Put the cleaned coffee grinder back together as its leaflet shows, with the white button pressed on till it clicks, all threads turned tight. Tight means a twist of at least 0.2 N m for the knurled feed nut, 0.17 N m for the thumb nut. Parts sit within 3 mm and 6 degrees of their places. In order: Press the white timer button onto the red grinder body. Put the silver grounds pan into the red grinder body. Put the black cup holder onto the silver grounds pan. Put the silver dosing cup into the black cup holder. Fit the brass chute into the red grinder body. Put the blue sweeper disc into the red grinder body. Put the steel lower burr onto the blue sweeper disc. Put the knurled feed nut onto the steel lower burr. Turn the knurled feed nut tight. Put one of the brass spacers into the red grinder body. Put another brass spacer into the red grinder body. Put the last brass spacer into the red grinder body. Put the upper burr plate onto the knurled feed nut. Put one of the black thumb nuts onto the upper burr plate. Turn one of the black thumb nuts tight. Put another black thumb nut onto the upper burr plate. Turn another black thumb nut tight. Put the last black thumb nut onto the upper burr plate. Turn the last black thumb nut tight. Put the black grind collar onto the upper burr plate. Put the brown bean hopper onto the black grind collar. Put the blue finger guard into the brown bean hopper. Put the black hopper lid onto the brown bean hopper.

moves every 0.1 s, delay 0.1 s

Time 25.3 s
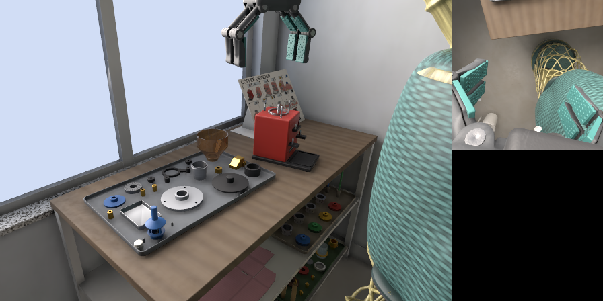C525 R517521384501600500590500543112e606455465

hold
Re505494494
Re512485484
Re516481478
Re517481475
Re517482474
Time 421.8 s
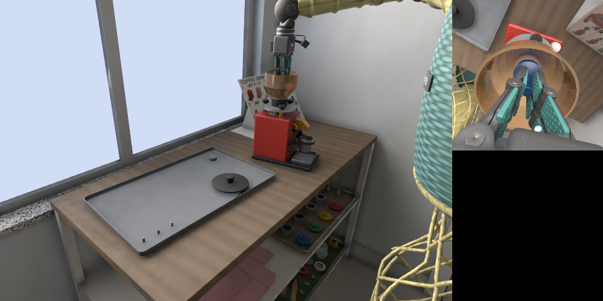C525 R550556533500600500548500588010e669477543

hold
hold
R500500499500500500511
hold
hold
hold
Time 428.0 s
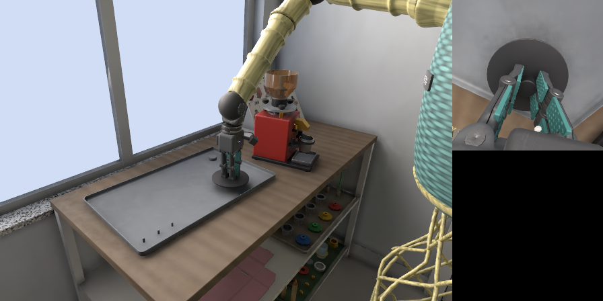C525 R503625474499600500549501587023e569480527

R512452514e533471512
R512451515e536471512
R513452514e537474511
R513451514e537475509
R513451514e538476508
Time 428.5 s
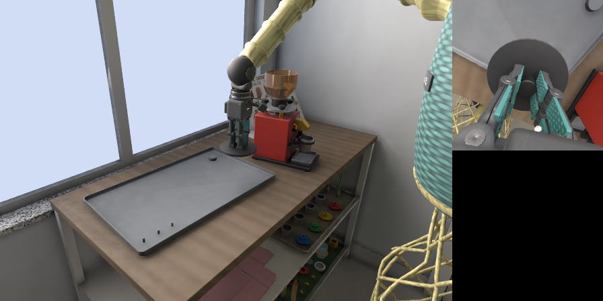C525 R510597482499600500549501587023e588465533

R513451514e538479507
R513451514e537481505
R512451514e538483505
R512450514e539485504
R513450515500499499500e539487503
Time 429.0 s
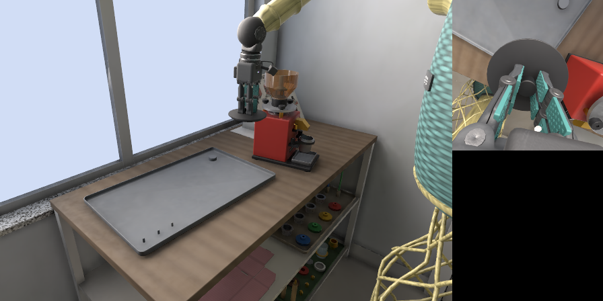C525 R517570490499600500549501587023e610454537

R513451515e537489502
R513451515e535491501
R515453517e536494501
R518457521e539499502
R523466528e543507504
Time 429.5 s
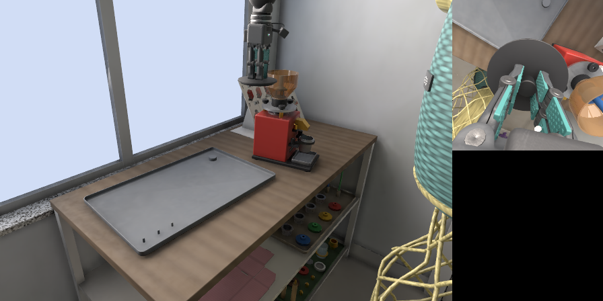C525 R525543499499600500548501588023e632449539

R529477534e546516505
R532490537e546524506
R531500537e542530506
R522509527
R512514514
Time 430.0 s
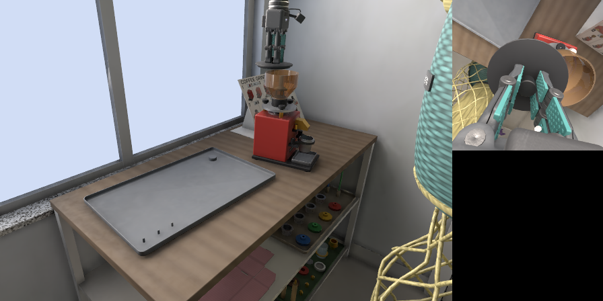C525 R541536518499600499548501588023e657460542

R504509505
hold
hold
hold
R506500509
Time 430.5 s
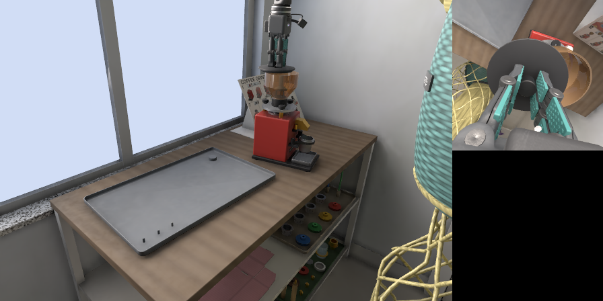C525 R543539520500600500548500588023e660464542

R511501519
R513501524
R513501524
R510504518
R507507512
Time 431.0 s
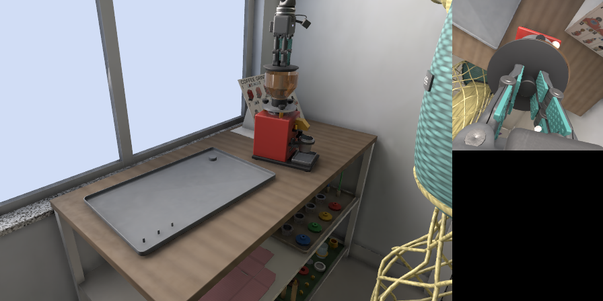C525 R549540531499600499548501588023e668471542

R503504505
R501501501
hold
hold
hold
hold
